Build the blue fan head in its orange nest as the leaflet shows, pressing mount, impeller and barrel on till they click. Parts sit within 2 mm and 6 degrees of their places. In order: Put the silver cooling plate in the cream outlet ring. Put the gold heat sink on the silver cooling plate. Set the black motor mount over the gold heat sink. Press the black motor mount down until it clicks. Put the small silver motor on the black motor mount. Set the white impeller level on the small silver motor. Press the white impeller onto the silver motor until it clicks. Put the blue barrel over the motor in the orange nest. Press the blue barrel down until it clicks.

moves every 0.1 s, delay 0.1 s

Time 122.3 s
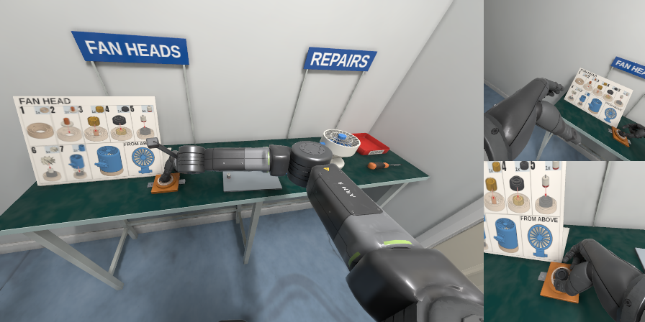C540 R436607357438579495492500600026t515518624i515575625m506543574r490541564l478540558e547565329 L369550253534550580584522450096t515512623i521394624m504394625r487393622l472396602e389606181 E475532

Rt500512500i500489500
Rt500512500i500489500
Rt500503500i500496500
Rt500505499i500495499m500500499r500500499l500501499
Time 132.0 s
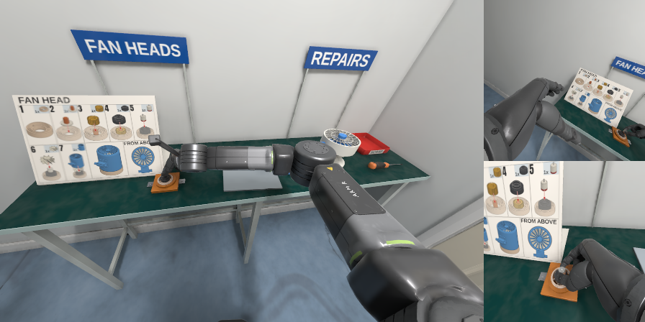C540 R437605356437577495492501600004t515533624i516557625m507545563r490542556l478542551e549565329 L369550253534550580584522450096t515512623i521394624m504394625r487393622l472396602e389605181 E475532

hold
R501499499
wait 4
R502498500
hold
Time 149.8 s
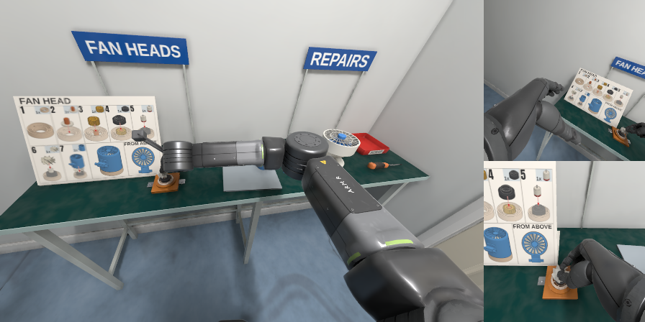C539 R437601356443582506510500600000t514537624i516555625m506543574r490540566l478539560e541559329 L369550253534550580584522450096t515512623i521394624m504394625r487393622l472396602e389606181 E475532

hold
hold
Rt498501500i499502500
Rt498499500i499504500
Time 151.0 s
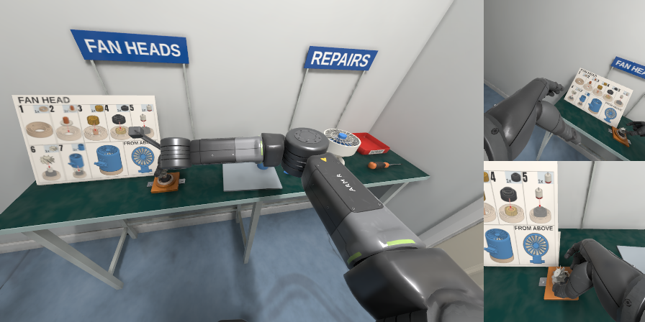C540 R436599356443582506510500600038t515511624i515584625m506543574r490540566l478539560e541556329 L369550253534550580584522450096t515512623i521394624m504394625r487393622l472396602e389605181 E475532

hold
Rt500501500
hold
hold
R500499500499500494500
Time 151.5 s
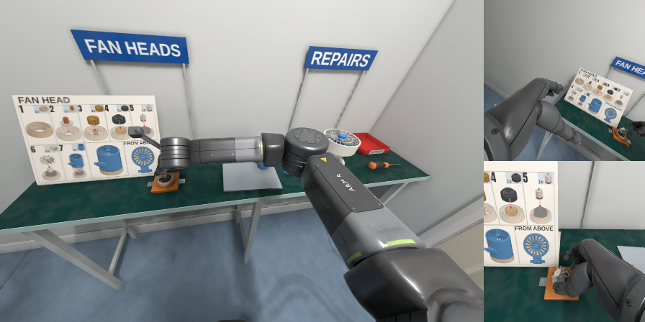C540 R436599356443582506510500600035t515513624i515581625m506543574r490540566l478539560e541556329 L369550253534550580584522450096t515512623i521394624m504394625r487393622l472396602e389605181 E475532

R498498500498500486500
R495498500498500481500
R495500500498500480500
R495503500498500481500
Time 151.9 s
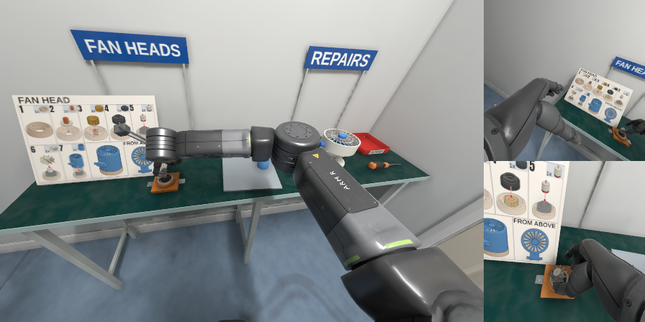C540 R435600356460592503510501600035t515513624i515581625m506543574r490540566l478539560e533552327 L369550253534550580584522450096t515512623i521394624m504394625r487393622l472396602e389605181 E475532

R495504501498500481500
R496507501499500481500
R496507501499500482500
R497508500499500485500
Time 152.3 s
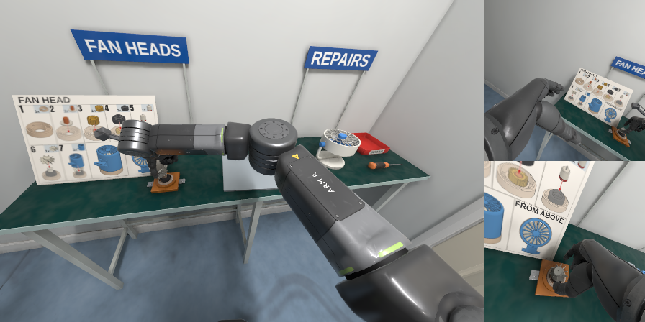C540 R434602356487599501510500600035t515513624i515581625m506543574r490540566l478539560e519549322 L369550253534550580584522450096t515512623i521394624m504394625r487393622l472396602e389605181 E475532

R498508500499500489500e477508487
R500506499
hold
hold
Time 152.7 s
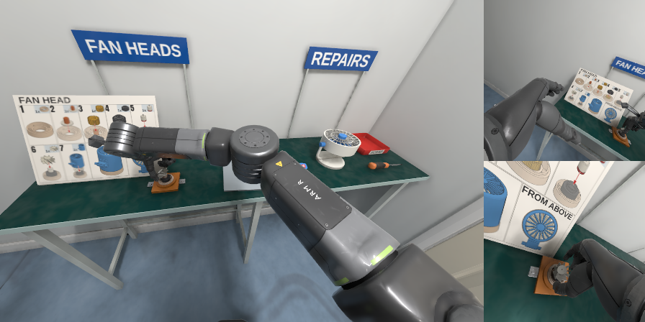C540 R434606356500600499510501600035t515513624i515581625m506543574r490540566l478539560e510551317 L369550253534550580584522450096t515512623i521394624m504394625r487393622l472396602e389605181 E475532

hold
R501499500t500502500i500498500
Rt500504500i500495500
Rt500504500i500495500e498505499
Rt500504500i500495500
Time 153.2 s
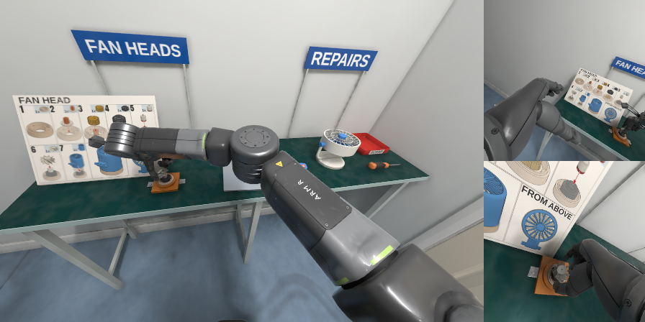C540 R434606357500600500510500600032t515514624i515579625m506543574r490540566l478539560e510551317 L369550253534550580584522450096t515512623i521394624m504394625r487393622l472396602e389605181 E475532

Rt500504500i500496500
Rt500504500i500496500
Rt500504500i500496500
Rt500499500i500496500
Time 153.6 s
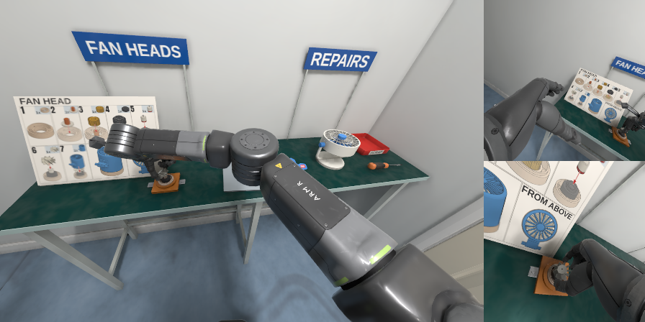C539 R433606357500600500510501600024t515519624i515573625m506543574r490540566l478539560e510553318 L369550253534550580584522450096t515512623i521394624m504394625r487393622l472396602e389606181 E475532

Ri500499500
Rt500506499i500496499m500500499l501500499
Rt501511498i501492498m500500497r500500497l501500497
Rt501509499i501494499
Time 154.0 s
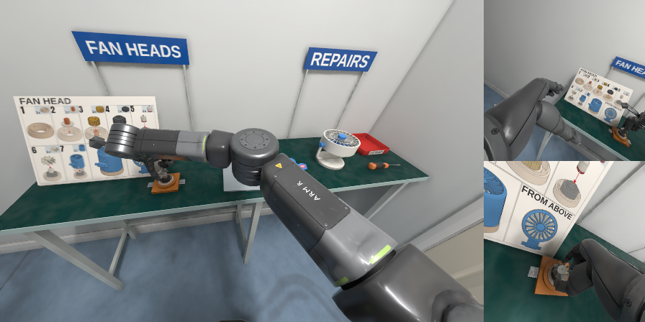C539 R433606357500600500510500600024t515518624i515572625m506543574r490540566l479539560e510553318 L369550253534550580584522450096t515512623i521394624m504394625r487393622l472396602e389606181 E475532

Ri501493499m500500497r500500497l501500497
R502497500500500502500t500508499m500500497r500500497l501500497
R503495499501500506500i500492499m500500497
R505492499501500511500t500509499i500491499m500500497r500500497l500500498
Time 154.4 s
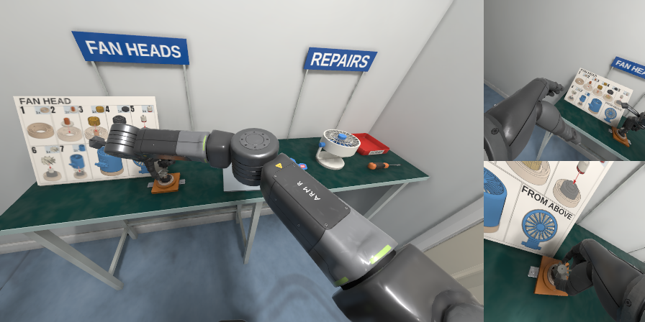C539 R433606357498600500510501600022t515520624i516571625m507544570r490540562l479539556e512553319 L369550253534550580584522450096t515512623i521394624m504394625r487393622l472396602e389606181 E475532

R507491499502500516500m500500497r500500497l500500498
R508490500502500519500i501490498m500500497l500500498
R509491500502500520500t501510498m500500497r500501498l500501498
R512493502502500520500m500500497r500501498
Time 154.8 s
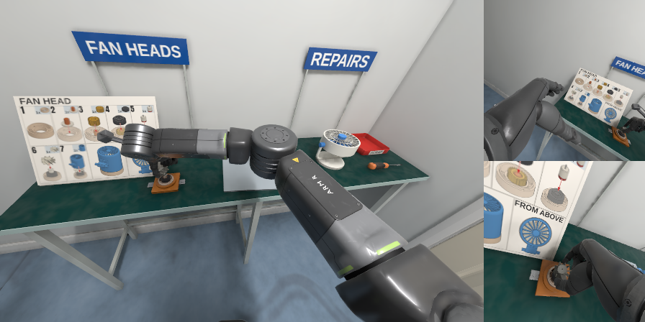C539 R435602357475597503510500600022t515520624i515571625m507544566r490540559l479539553e526553325 L369550253534550580584522450096t515512623i521394624m504394625r487393622l472396602e389606181 E475532

R516495503501500520500t501511498i502490498m500501498l500501499
R520497505501500519500t500511498r499501499l500501499
R521499505502500518500m500501499
R516500504501500513500r500501499l500501499
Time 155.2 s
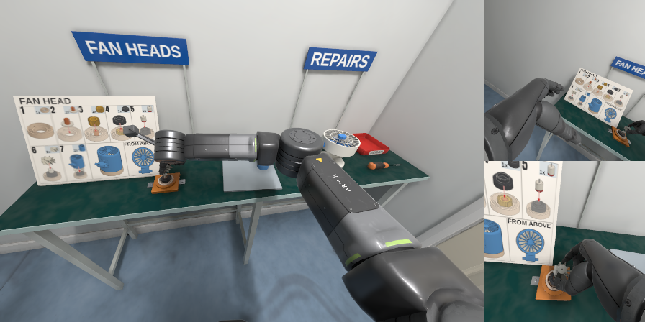C539 R439601358452588504510500600022t515520624i515571625m507544563r490541557l479540552e539557329 L369550253534550580584522450096t515512623i521394624m504394625r487393622l472396602e389606181 E475532

R509499502
R503498501
Rt501511498r499502499
hold
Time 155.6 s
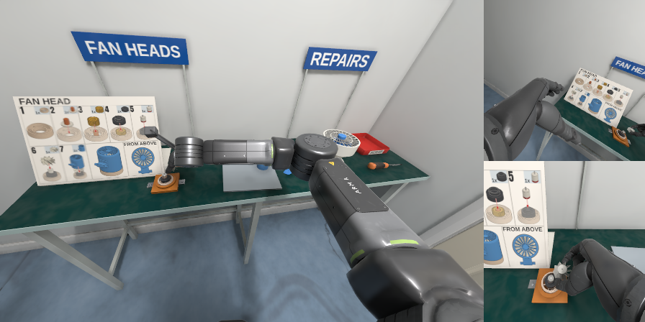C540 R443600359443582505510500600022t515520624i516571625m507545563r490542556l478541551e547560329 L368550253534550580584522450096t515512623i521394624m504394625r487393622l472396602e389606181 E475532

hold
R496501496499500503500
R490502493498500506500
R487503491498500505500
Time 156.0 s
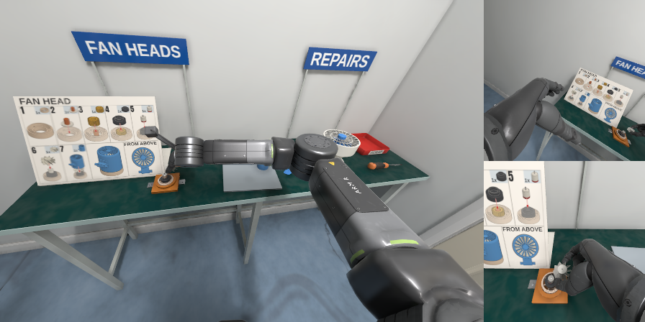C540 R442600359442581505510501600022t515520624i516571625m507545563r489543556l478542551e547560329 L369550253534550580584522450096t515512623i521394624m504394625r487393622l472396602e389606181 E475532

R488502493
R492501495
R497501498
hold
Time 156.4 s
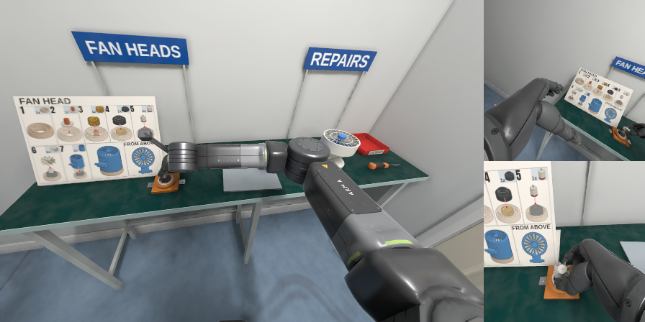C539 R437602356438579503510503599022t515520624i516571625m507545563r489543556l478542551e544562329 L369550253534550580584522450096t515512623i521394624m504394625r487393622l472396602e389606181 E475532

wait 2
R501499499
R501500499
R501502499
R502504499
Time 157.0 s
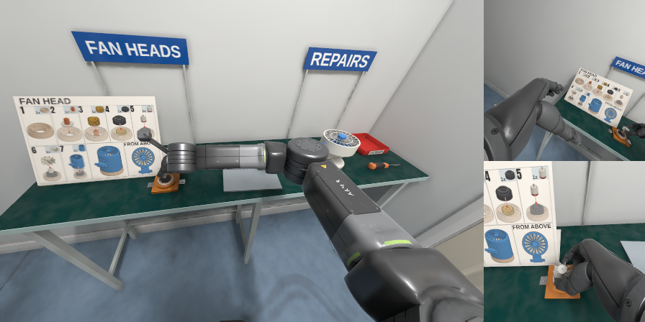C539 R437603356438579503510503599022t515520624i516571625m507545563r489543556l478542551e543563329 L369550253534550580584522450096t515512623i521394624m504394625r487393622l472396602e389606181 E475532

R502504499
R501503499
R501501500
hold
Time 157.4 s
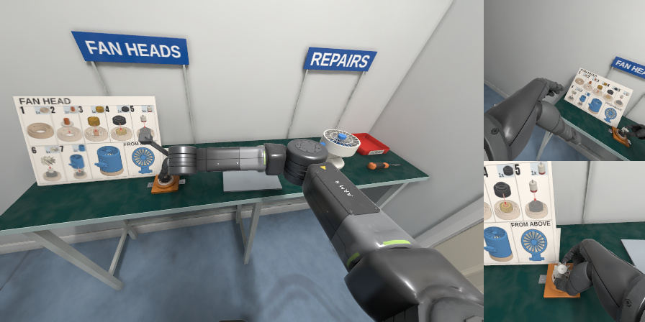C539 R437604356438579503510503599022t515520624i516571625m507545563r489543556l478542551e543564329 L369550253534550580584522450096t515512623i521394624m504394625r487393622l472396602e389606181 E475532

hold
R502500499500500503500
R502501499501500505500
R502502499501500505500
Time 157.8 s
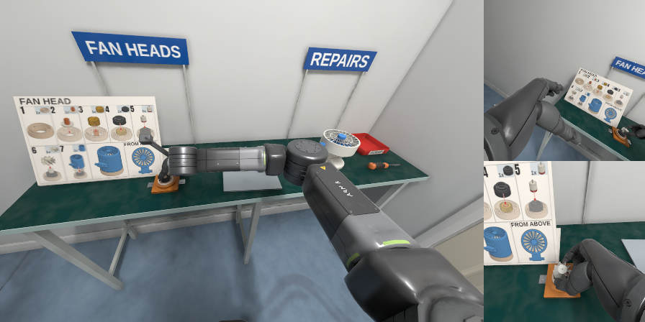C539 R437604356437578503510503599022t515520624i516571625m507545563r489543556l478542551e544564329 L369550253534550580584522450096t515512623i521394624m504394625r487393622l472396602e389606181 E475532

R501503500501500503500t502513498i501488497
R501504500500500502500t502515497i501486496
R500505500t501517497i501485496
Rt500518496i501484496
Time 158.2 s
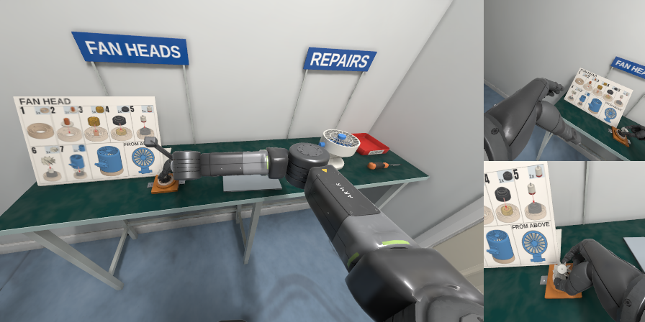C539 R437605356433574505509502600022t516520624i516570625m507545563r489543556l478542551e546567329 L368550254534550580584522450096t515512623i521394624m504394625r487393622l472396602e389606181 E475532

hold
R501504499
hold
hold
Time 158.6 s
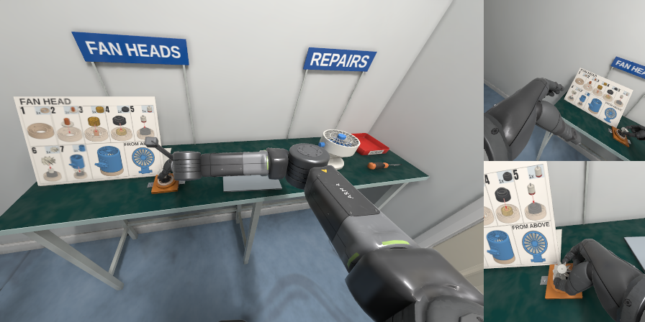C539 R436605356433574505509502600022t517521624i515570625m507545563r489543556l478542551e546567329 L368550254534550580584522450096t515512623i521394624m504394625r487393622l472396602e389606181 E475532

R501506499499500498500
R500507499499500496500
R499507499499500494500
R498508499499500492500
R498509499498500492500
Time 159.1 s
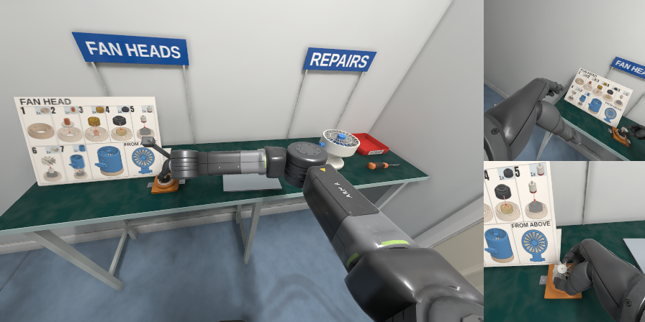C539 R436605357436577505509502600022t517521624i515570625m507545563r489543556l478542551e544566329 L368550254534550580584522450096t515512623i521394624m504394625r487393622l472396602e389606182 E475532

R498510499498500493500t498517496i502484496
hold
hold
hold
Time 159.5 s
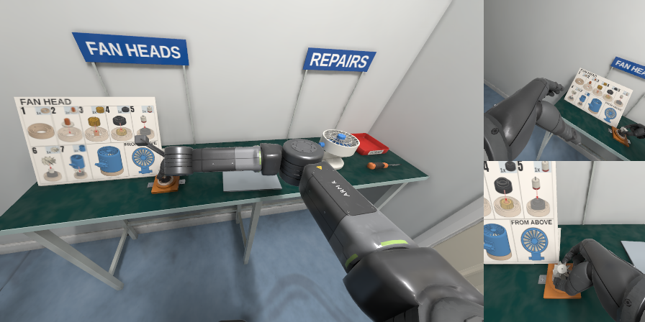C539 R435605357441581504510502600022t517520624i516570625m507545563r489543556l478542551e540564329 L368550254534550580584522450096t515512623i521394624m504394625r487393622l472396602e389606182 E475532

R501503499
R501496499
R501492500
R503488500
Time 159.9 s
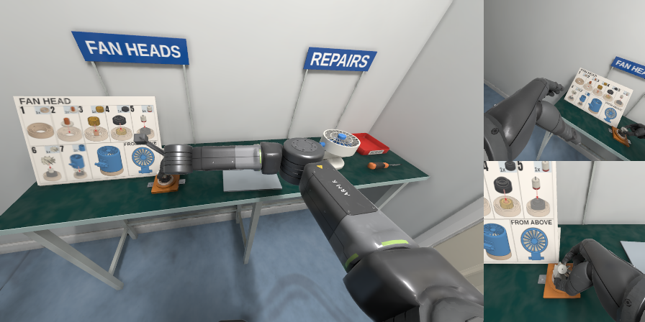C540 R436605356442582504510503599022t515521624i515570625m507545563r489543556l478542551e541563328 L369550253534550580584522450096t515512623i521394624m504394625r487393622l472396602e389606181 E475532

R508488502
R514492505
R517496507
R516498507
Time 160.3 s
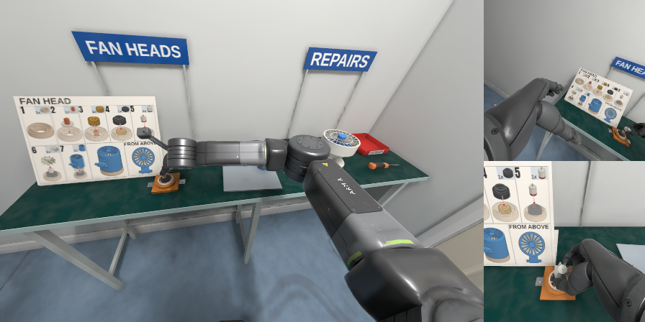C539 R439601358442582504510503599022t514521624i515570625m507545563r489543556l478542551e543561329 L369550253534550580584522450096t515512623i521394624m504394625r487393622l472396602e389606181 E475532

R511499504
hold
hold
hold
R493500497
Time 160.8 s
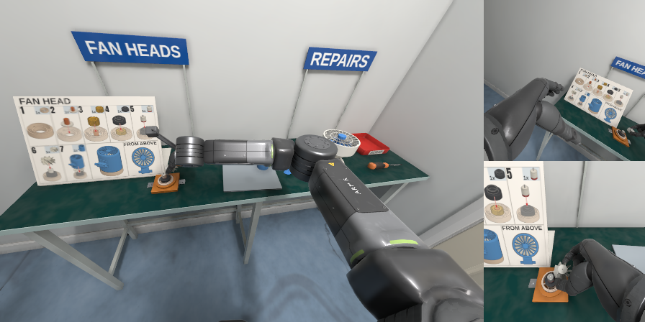C540 R443601359442582503510503600022t514521624i515570625m507545563r489543556l478542551e548561329 L369550253534550580584522450096t515512623i521394624m504394625r487393622l472396602e389606181 E475532

R485501495
R482502493
R486502494
R493503495
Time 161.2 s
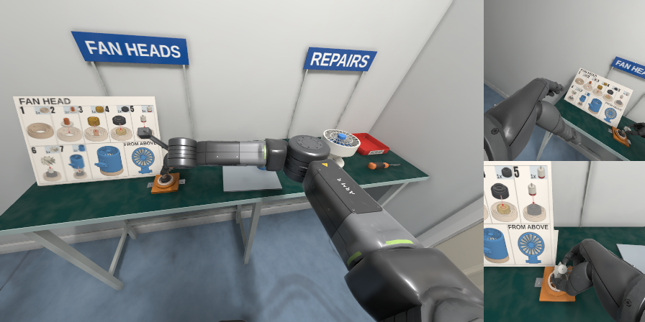C540 R438602358442582503510503600022t514521624i515570625m507545563r489543556l478542551e542561329 L369550253534550580584522450096t515512623i521394624m504394625r487393622l472396602e389606181 E475532

R498504498
R501504499
R501503500
hold
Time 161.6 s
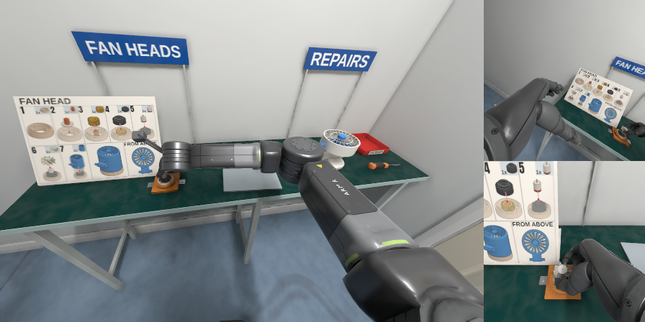C540 R435604357442582503510503599022t514521624i515570625m507545563r489543556l478542551e540562328 L369550253534550580584522450096t515512623i521394624m504394625r487393622l472396602e389606181 E475532

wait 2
R502499499
R502500499
R502501499
R501502499
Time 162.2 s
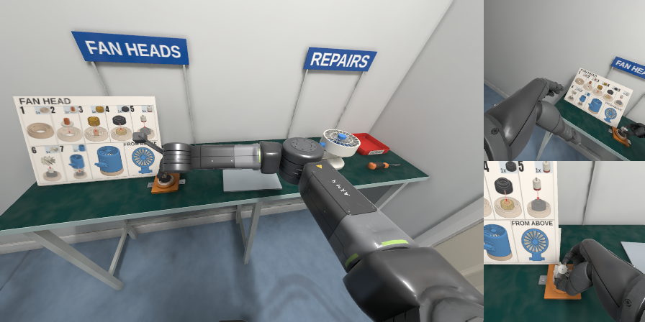C539 R435604357442582503510503599022t514521624i515570625m507545563r489543556l478542551e540563328 L369550253534550580584522450096t515512623i521394624m504394625r487393622l472396602e389606181 E475532

R501503500
R501503500
R501503499
R501502499
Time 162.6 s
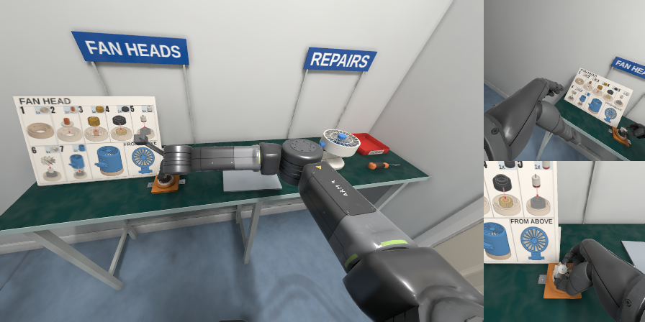C540 R435606357442582503510503600022t514521624i515570625m507545563r489543556l478542551e540563328 L369550253534550580584522450096t515512623i521394624m504394625r487393622l472396602e389606181 E475532

hold
hold
R501500500500500499500t500509499i501492499
Rt499500500i500500501
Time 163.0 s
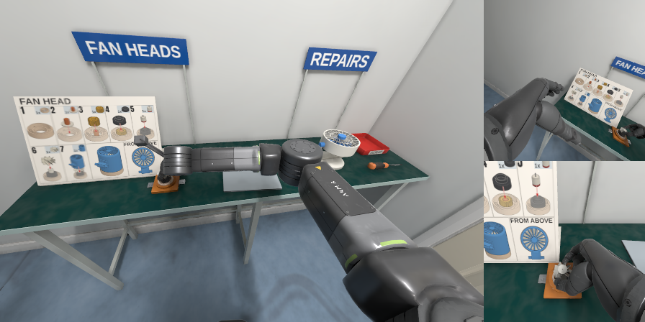C539 R435606357442582503510503600022t515521624i515570625m507545563r489543556l478542551e540564328 L369550253534550580584522450096t515512623i521394624m504394625r487393622l472396602e389606181 E475532

R501499500t500499500i500501500
Rt500499500i500501500
R501495499t500498500i500502499
R501491499t500497500i500503500
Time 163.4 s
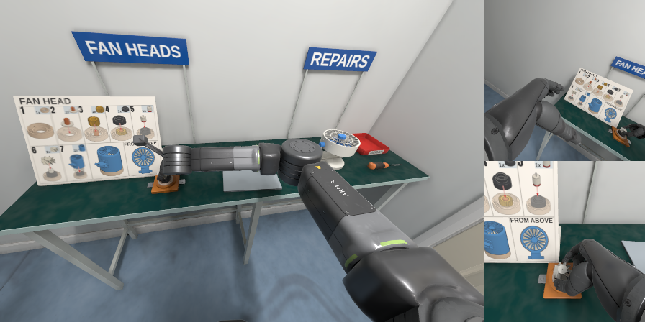C539 R435606357443582503510503600025t515519624i515572625m507545563r489543556l478542551e540563328 L369550253534550580584522450096t515512623i521394624m504394625r487393622l472396602e389606181 E475532

R501486500t500495500i500506500m500499504r500498504l500499503
R502486500t500497500m500499506
Rm500500507r500498507l501498506
R501496499m500500506r500500504
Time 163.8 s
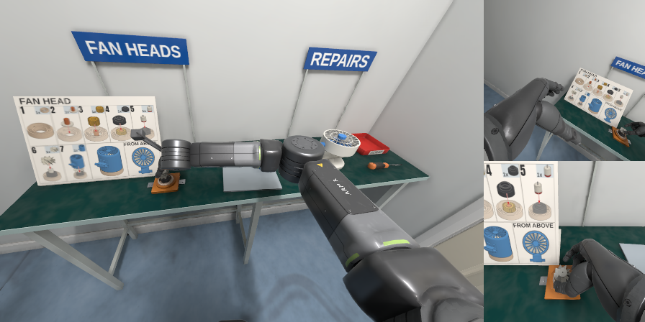C539 R435602357443582503510503600031t514515624i515578625m507544568r490541560l478540554e540561329 L369550253534550580584522450096t515512623i521394624m504394625r487393622l472396602e389606181 E475532

Rm500500505r500500504l500500503
Rl500500502
Rt501503500i500497500m500500502r500499503l501500503
Rt501509500i500492500
Rt500512500i500488500
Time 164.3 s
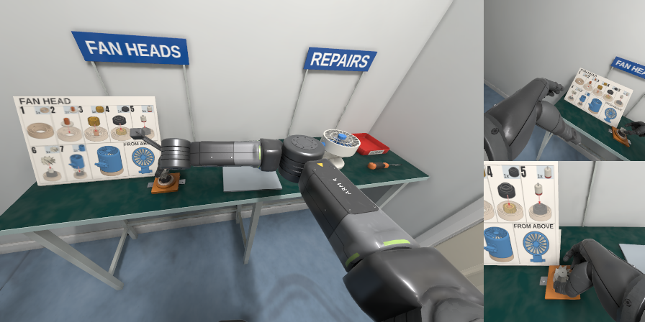C540 R435601356443582503510503600029t515516624i515577625m507544574r490541565l479539559e540561329 L369550253534550580584522450096t515512623i521394624m504394625r487393622l472396602e389606181 E475532

Rt500511500i500488500
Rt500510500i501488500
Rt500510500i500495500
Rt500503500i501495500
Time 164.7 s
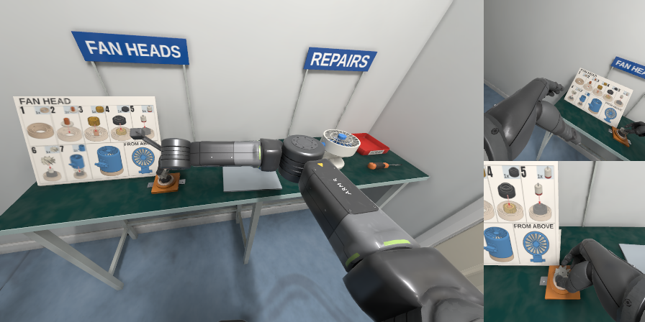C540 R435601356443582503510503600008t515530624i515562626m507544574r490540566l479539560e540561329 L369550253534550580584522450096t515512623i521394624m504394625r487393622l472396602e389606181 E475532

Rt500504500i500496500
Rt500501499i500497499l500500499
Rt501508498i501492498m500500499r500500499l500500498
R502499500t500501500i500499500m500500501r501500500l500499500
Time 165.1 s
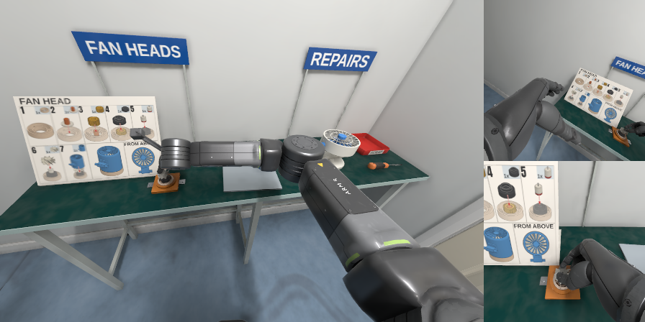C540 R435601356443582503510503600002t515534624i516558625m507544574r490540566l479539560e540561329 L369550253534550580584522450096t515512623i521394624m504394625r487393622l472396602e389606181 E475532

R504500499t500505499i501495499m500500499r500500499l500500499
R505501499t501510497i502490497m500500497r500500497l501500498
R504503499t500499501i500503501m500500501r500500501l500500501
R502504499i499506502
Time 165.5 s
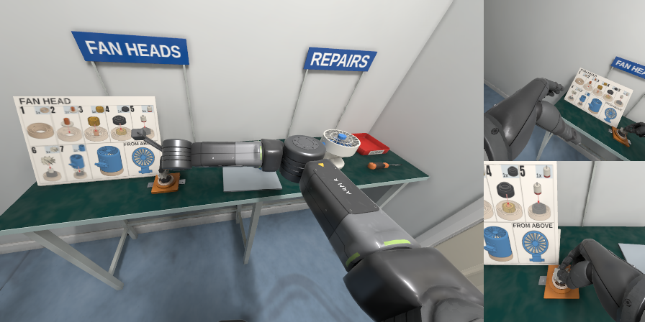C539 R436602356443582503510502600000t516540623i517552624m507544573r490540564l479539558e541561329 L369550253534550580584522450096t515512623i521394624m504394625r487393622l472396602e389606181 E475532

R501507499r500500502l500500502
R501511499t498496501
R501514500t497496501
R501518500t496495501i499502500
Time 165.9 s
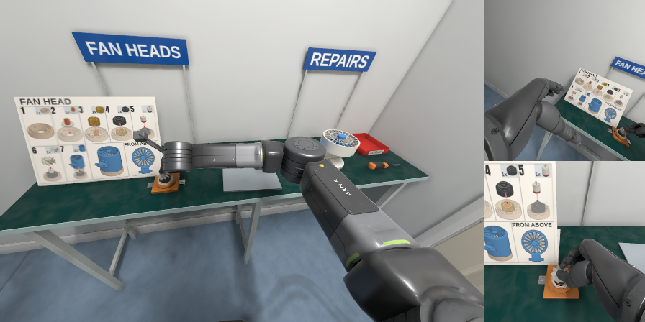C539 R436603357442581504510502600000t517538624i516557625m507544575r490540566l479539560e541562329 L368550254534550580584522450096t515512623i521394624m504394625r487393622l472396602e389606182 E475532

R501521500
R501524499t495494501
R500524499t494494501
Rt492493502i498502501
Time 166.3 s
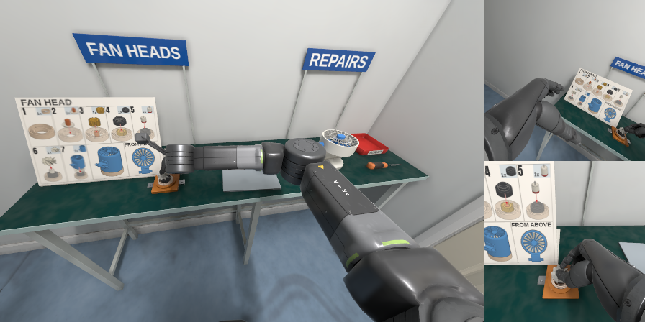C539 R436604357441580505509501600000t519539623i516557625m507544575r490540566l479539560e541563330 L368550254534550580584522450096t515512623i521394624m504394625r487393622l472396602e389606182 E475532

Rt493495501i499501500
Rt496502500i500496499m500500498r500500499l500500499
Rt496507498i501491497m500500497r500500497l501500497
Rt496509497i501490496m500500497
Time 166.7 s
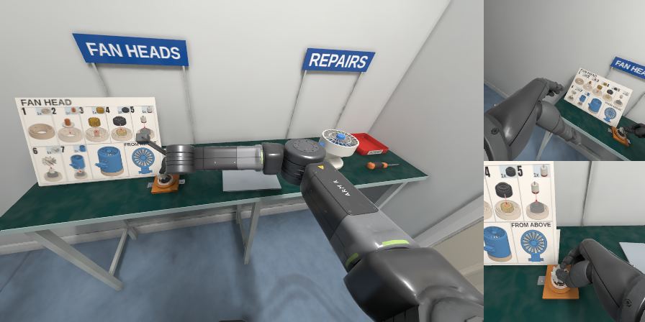C539 R436604358441580505510501600000t520539623i516556625m507544574r490540566l479539559e541564330 L368550254534550580584522450096t515512623i521394624m504394625r487393622l472396602e388606182 E475532

Ri501492497m500500497r500500497l501501497
Rt495505498i501494498m500500497r500500497l501500497
Rt495505498m500500497r500500497l500500498
Rt495506498i501493498m500500497r500500497l500500498
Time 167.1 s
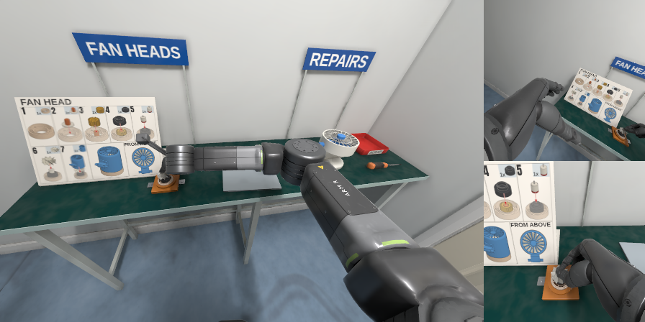C539 R436604358441580505510501600000t522542622i517553623m507544570r490540562l479539556e541564329 L368550254534550580584522450096t515512623i521394624m504394625r487393622l472396602e389606182 E475532

R499523497m500500497r500500497l500500498
R499525497m500500497l500501498
R499526497i500494498m500500497r500501498l500501498
Rt494504498i500495498m500500497
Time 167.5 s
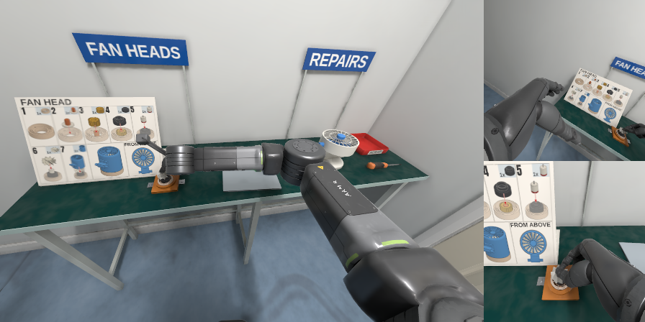C539 R436604358441580506510500600000t522542622i517553624m507544566r490540558l479540553e541564330 L368550254534550580584522450096t515512623i521394624m504394625r487393622l472396602e388606182 E475532

Rt494504499r500501499l500501499
Rt494503499i500496499m500501498r499501499l500501499
Rt495507498i501492498
R500524497t495507498i501491497
